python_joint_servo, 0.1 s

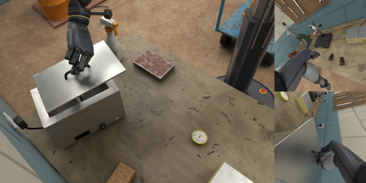R joints 2 111 -56 58 30 41 37, 382 -827 288, 36 -53 -77, 88 47 8, 0, tips 15 38 124, 23 49 125, 6 55 125, -10 43 56, -22 42 51. L joints 87 13 -74 99 52 -100 77, 542 -31 338, 0 0 -100, -100 0 0, 96, tips 15 12 123, 21 -106 124, 4 -106 125, -13 -107 122, -28 -104 102. Torso joints 861. Camera 872 -608 827, -58 -5 -81, 4 99 -9
right.servo_j([0.031, 1.937, -0.971, 1.014, 0.515, 0.707, 0.649])
right.gripper.move(0.000)
right.move_thumb(0.015, 0.038, 0.124)
right.move_index(0.023, 0.049, 0.125)
right.move_middle(0.006, 0.055, 0.125)
right.move_ring(-0.010, 0.043, 0.056)
right.move_little(-0.022, 0.042, 0.051)
left.servo_j([1.516, 0.226, -1.286, 1.733, 0.905, -1.749, 1.346])
left.gripper.move(0.096)
left.move_thumb(0.015, 0.012, 0.123)
left.move_index(0.021, -0.106, 0.124)
left.move_middle(0.004, -0.106, 0.125)
left.move_ring(-0.013, -0.107, 0.122)
left.move_little(-0.028, -0.104, 0.102)
torso.move(0.861)

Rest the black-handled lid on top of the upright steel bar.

right.servo_j([-0.132, 1.801, -0.772, 0.756, 0.400, 0.814, 0.719])
right.move_thumb(0.014, 0.049, 0.120)
right.move_index(0.022, 0.046, 0.124)
right.move_middle(0.005, 0.049, 0.122)
right.move_ring(-0.010, 0.042, 0.056)
left.servo_j([1.515, 0.229, -1.285, 1.736, 0.906, -1.750, 1.347])
